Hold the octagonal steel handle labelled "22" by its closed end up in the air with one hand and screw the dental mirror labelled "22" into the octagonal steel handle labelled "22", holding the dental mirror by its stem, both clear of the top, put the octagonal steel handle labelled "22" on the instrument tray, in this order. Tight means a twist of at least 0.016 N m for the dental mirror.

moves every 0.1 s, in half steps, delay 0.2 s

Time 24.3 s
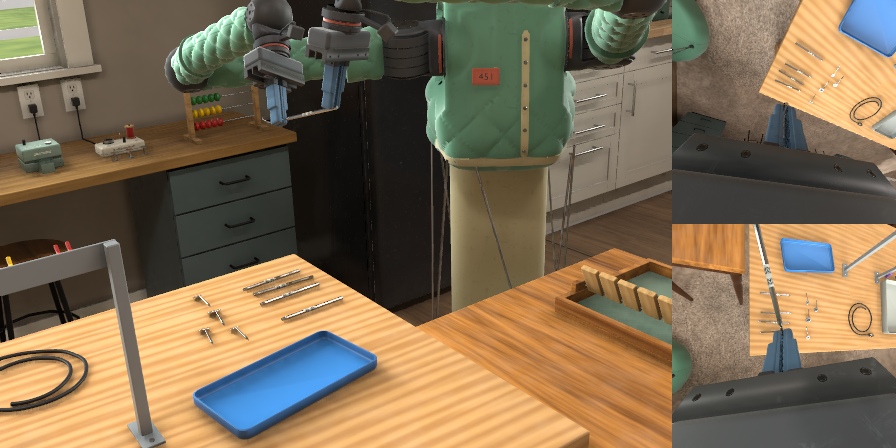C521 R466577586510584447435466433002e402568720 L490567568477597498435483426005e627524590

R505496503533488474500 L504498502476508519500
R504496502533490474500 L504498502476508519500
R505496503532490473500 L504498502476510519500e525508493
R505498503532488473500 L504498502478510520500
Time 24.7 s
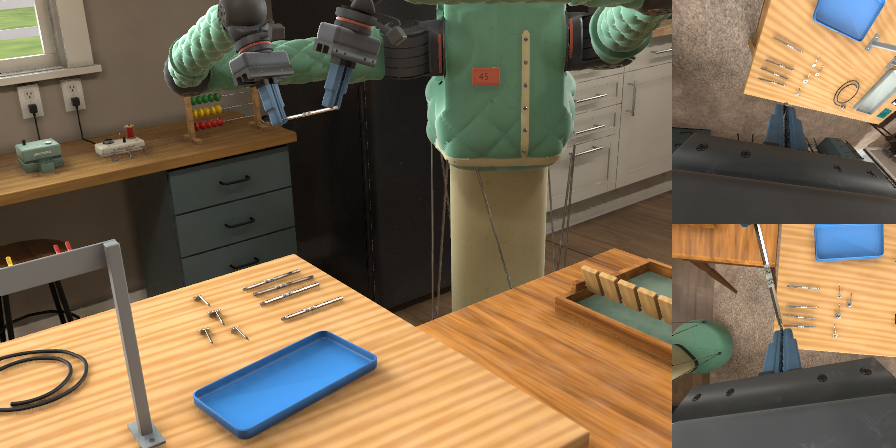C521 R466577587531590471437497422002e403570712 L490567568463591483435462435005e637523588

R504496505532488473500e508506455 L502496503478510520500
R504496505531488475500 L502496503476508519500
R504494505531490475500 L504496505476508519500
R505496503533490474500 L505498503476510519500e522516493
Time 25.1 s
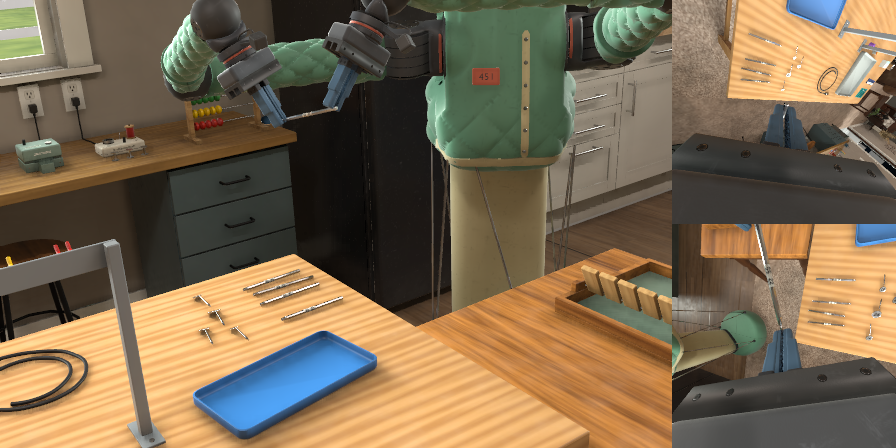C521 R466577587550586496446527420002e405570704 L489567568449581470438442447005e644523587

R504496505533488474500 L504498502478510520500
R504496505532488473500 L504496502478510520500
R504496505532488473500 L502496503476508519500
R502494503533488474500 L504496502476508519500
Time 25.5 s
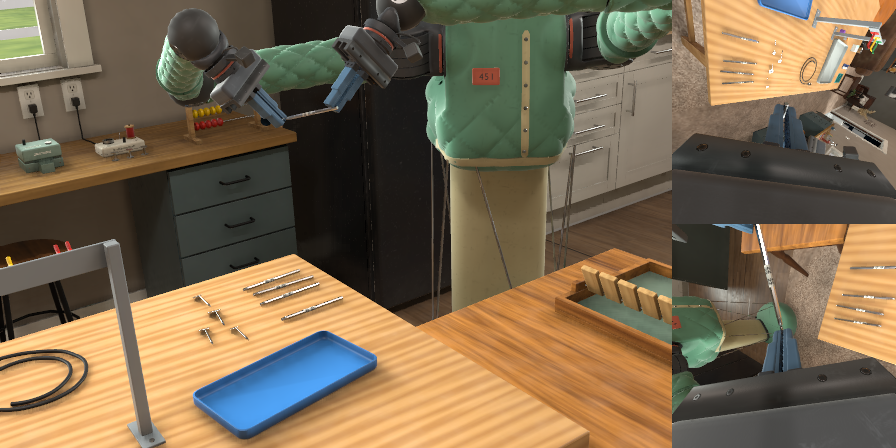C521 R467577588565573520460555427002e407573696 L490567568437567461445426462005e651525586

R502494503530490477500 L502498503479508519500
R502496503524492481500 L504498502484508515500e508532491
R502496503516494488500 L502498503489506509500
L502496503495502504500
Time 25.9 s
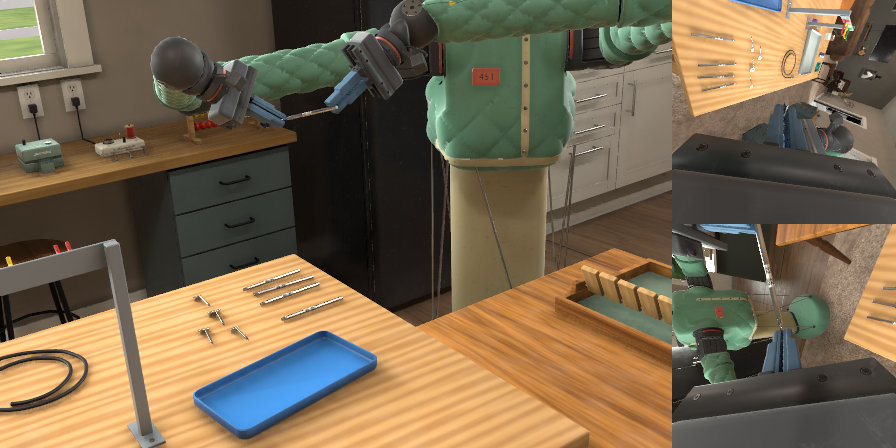C521 R467577588574554539477576439002e409577689 L490567568427552455453415477005e656530585

hold
hold
R504496502
hold
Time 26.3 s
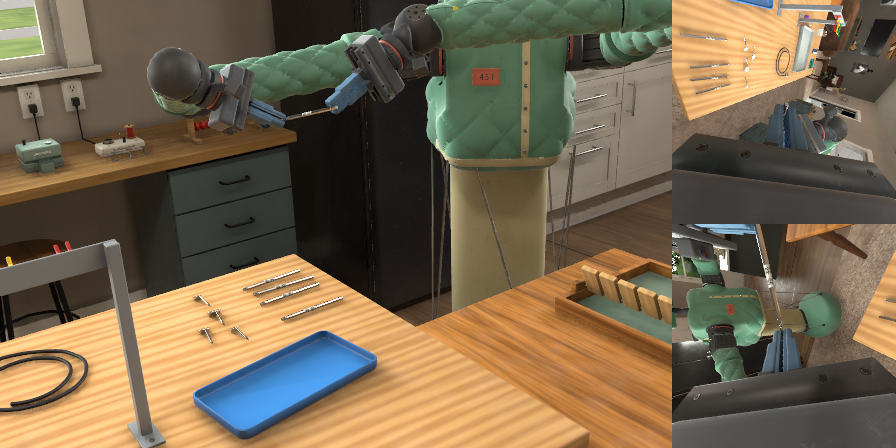C521 R467577588575552541479578441002e410577688 L490567568426550455454414480005e657531584

R504496502500500500511
hold
hold
hold
R502496503498500501500 L504496502
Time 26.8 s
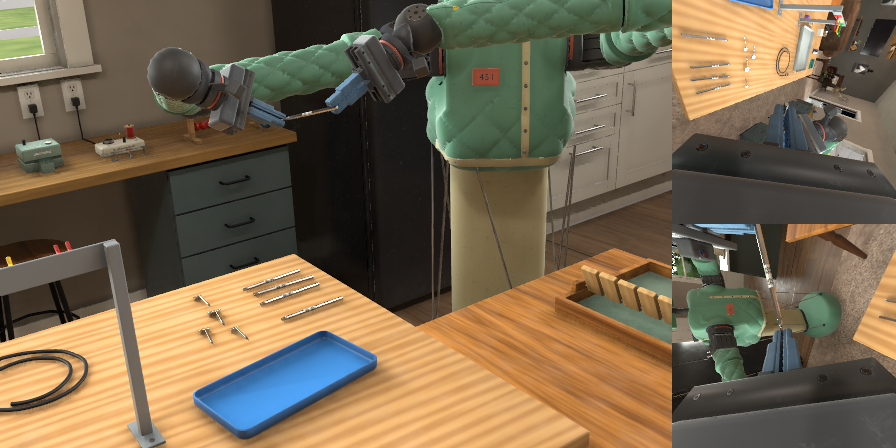C521 R467577588575552541479578441013e410577688 L490567568426550455454414480005e657531584

R501498502489504509500 L504496502506498495500
R503498500478508517500 L504496502516496488500
R501498502464512528500 L502496503525492480500
R500498500453516537500 L502494503533488471500
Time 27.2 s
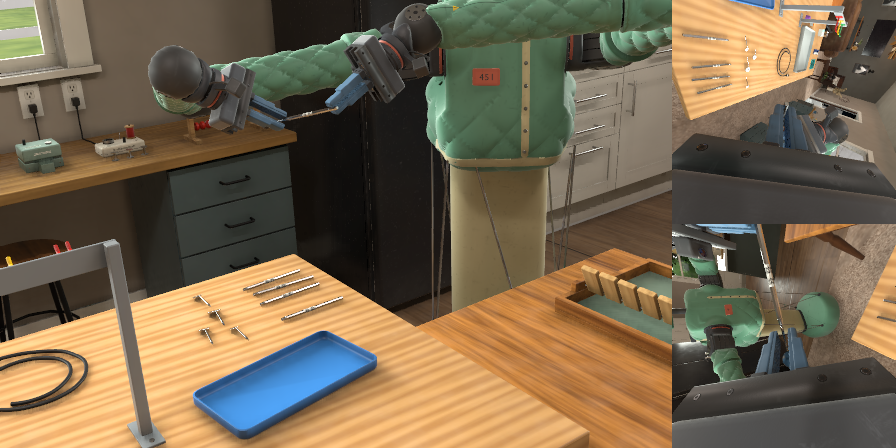C521 R467577588573557537475574437013e409576690 L490567568428553456452415476005e655528585

R499496498448518544500e484476554 L501494504538486468500
R499498498446518545500 L501494504538486468500
R500498497448518544500 L503498500538486470500
R501498494445520543500 L504498499539486469500
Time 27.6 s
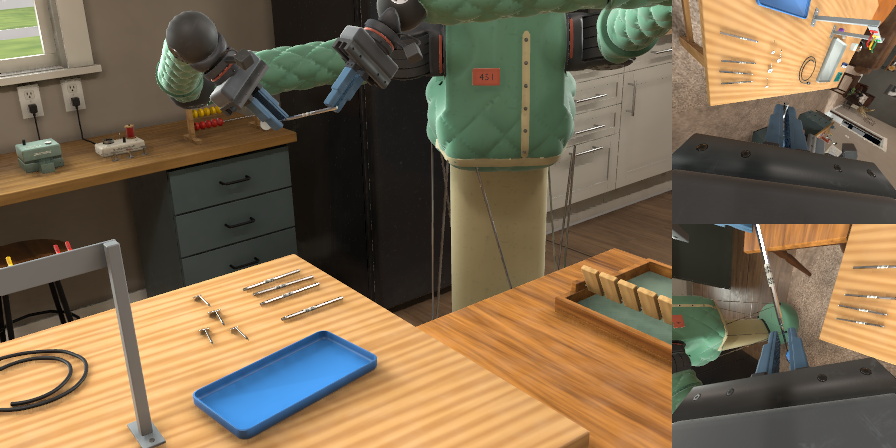C521 R466577588556582506451539422013e405571702 L490567568444576467440435453005e646521588

R499496496445520543500 L503498500539486469500
R499494498446518545500 L502496503538488468500e415512511
R499494498446518545500 L501496502538488468500
R499494498445520543500 L501494502539486469500
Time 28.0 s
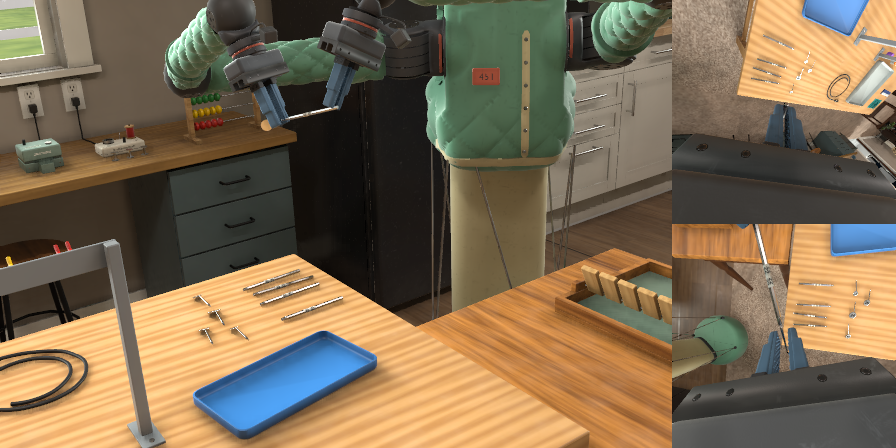C521 R466578586527590465436490424013e403569716 L490567568466593487434466432005e633521590

R499496498445520543500 L501498502539486469500
R500494500446518545500 L503498500538486468500
R500494500449516542500 L503498500537488469500e400530525
R500492500448518541500 L504498502535488470500
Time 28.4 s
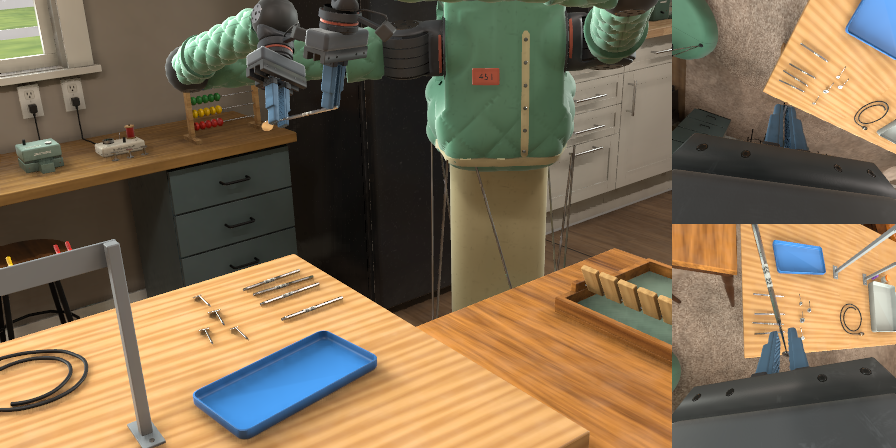C521 R465577586493572431438443447013e402569725 L489567568488598513438503422005e617525592

R501492502454516536500 L502496503529488475500
R503492500465512527500 L502498503522490480500
R503492500480506516500 L504498502514496489500
L504498502
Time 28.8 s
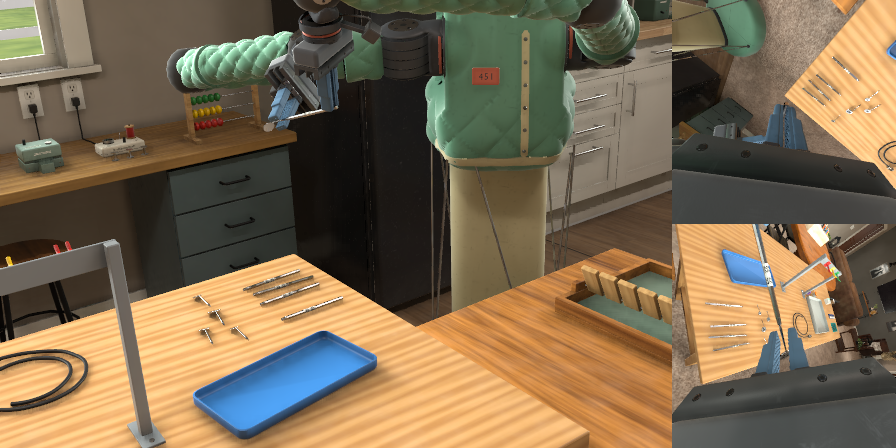C521 R465577586468540414453415478013e402571727 L489567568506593536448534421005e603530596

hold
hold
R501496502500500500487
hold
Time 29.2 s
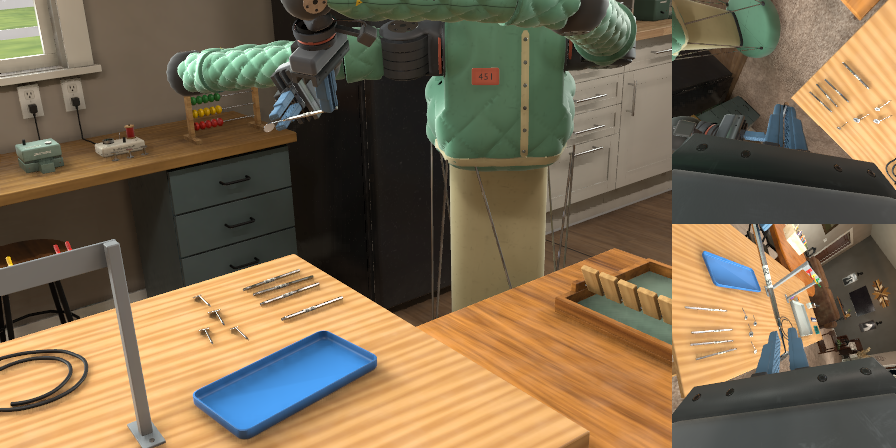C521 R465576586465533412457411484013e402572727 L489567568508591540450539422005e602531597

hold
hold
L502496503500500500510
L504496505500500500508
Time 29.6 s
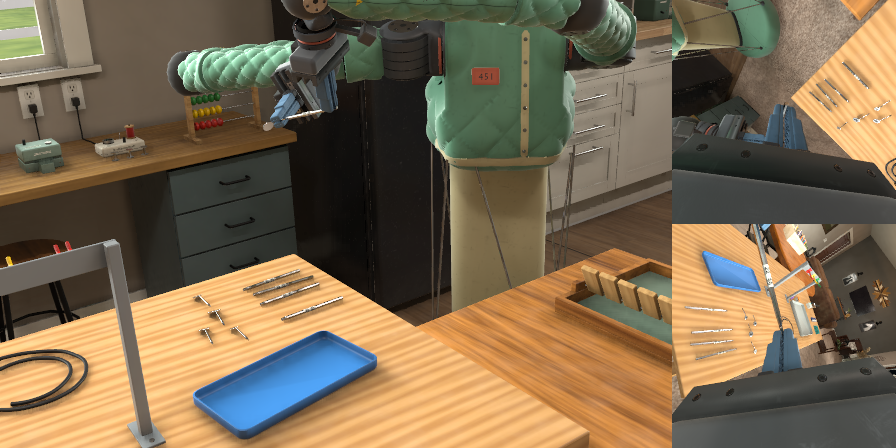C521 R464576586465533412457411483002e402572727 L489567568508591540450538422005e601531597

hold
hold
L504498502
L504500502
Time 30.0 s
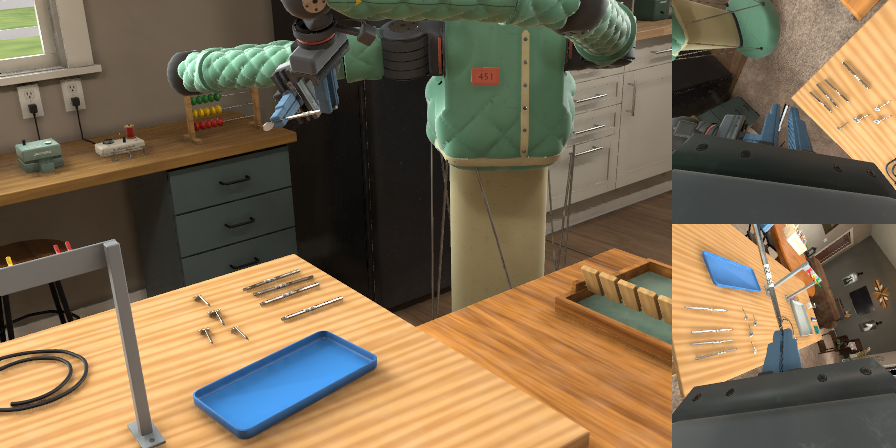C521 R465576585465533412457411483002e402572727 L489567568509591540450539422013e601531597

L505502503
L505502503
hold
L504498502
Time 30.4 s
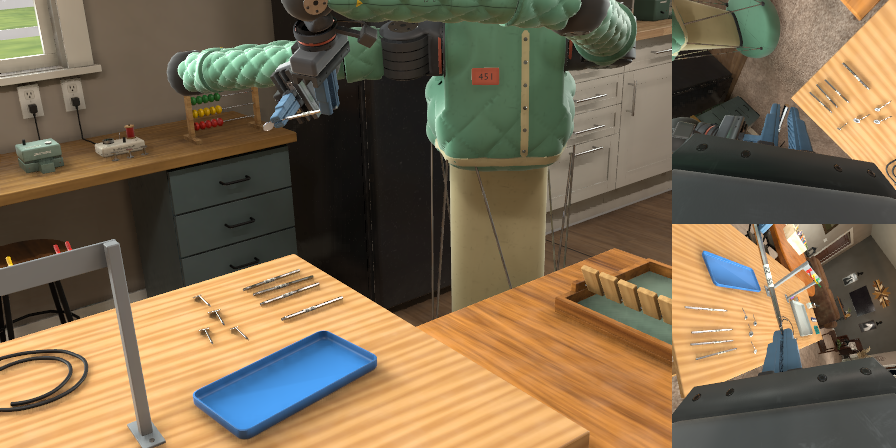C521 R464576585465533412457411483002e402572727 L490568568509591540450539422013e602532596

L504498502500500500487
hold
hold
hold
hold
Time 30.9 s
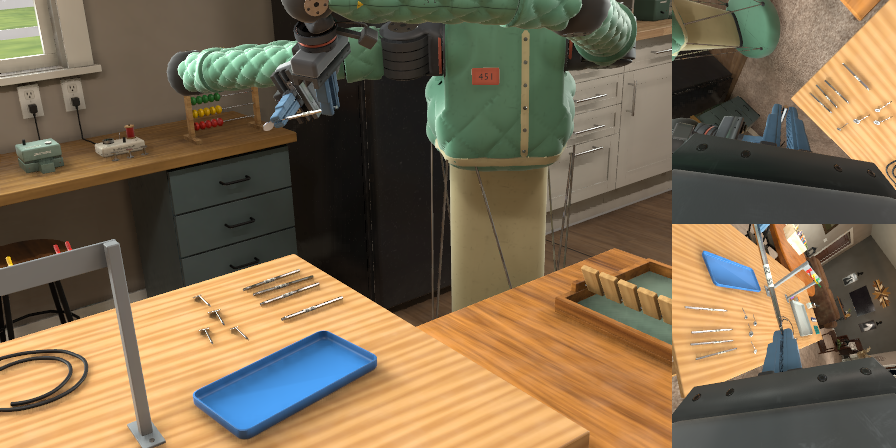C521 R464576586465533412457411483002e402572727 L490568568509591540450539422005e602532596

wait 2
R504498502506498495500 L504496505494502505500
R504498502516494488500 L504496505487504510500
R504498502525492480500 L504494502482506516500e515486496
R504498502531490475500 L502496503479508519500
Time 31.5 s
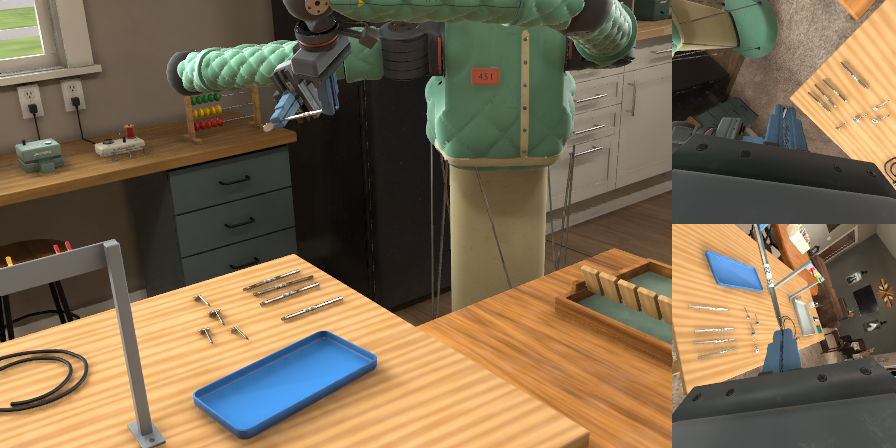C521 R465577586468539414453414478002e402571728 L490568568506593536449533421005e605530595

R504498502535490473500 L504496502475510520500
R504498502536488472500 L503496500473512521500
R504498502536488472500e500492477 L503498500473512521500
R504500502536490472500 L504498502474510518500
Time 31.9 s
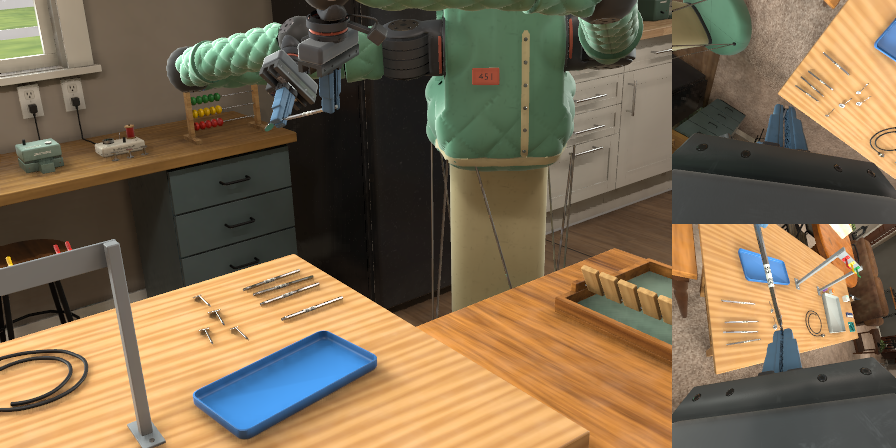C521 R465577586486564425441433454002e402569727 L490568568493598519441511420005e616526593

R505498503536488472500 L502496503474510518500
R505498503536488472500 L502496503474510518500
R505496503535488473500 L503498500475510520500e526496495
R505496503533488471500 L503498500475510520500
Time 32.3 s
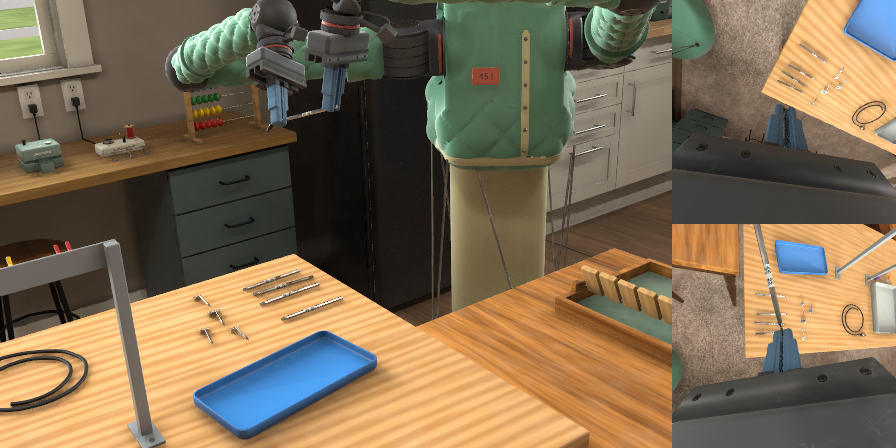C521 R465577586507583444435462434002e402568721 L490568568479598500436486424005e626523590

R505496503533488471500 L504498502475510520500
R504494505535488473500 L504498502475510520500
R505496503536490472500 L503498500475510520500
R505496503536490472500e507504451 L503498500475510520500
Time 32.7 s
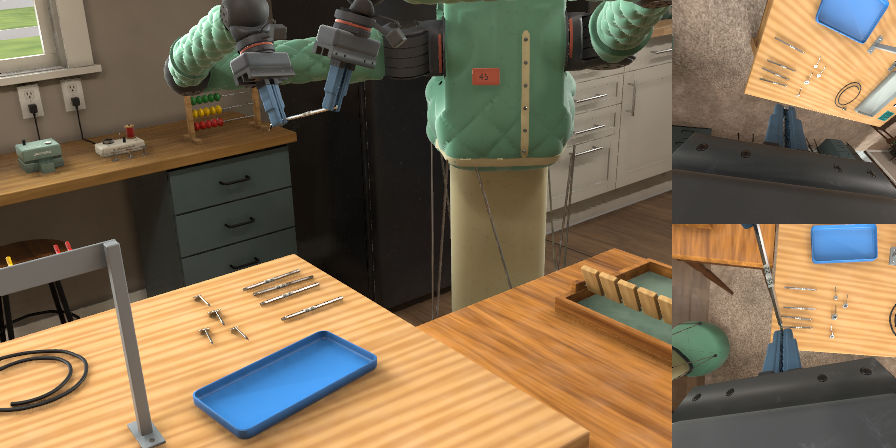C521 R466578587530590469437494422002e403569713 L490568568464592484435463434005e636520589

R504496505535488473500 L501496502475510520500
R504494505533488471500 L502494503475510520500e525508493
R505496503533488471500 L504496502475510520500
R504496505536488472500 L502498503476512521500
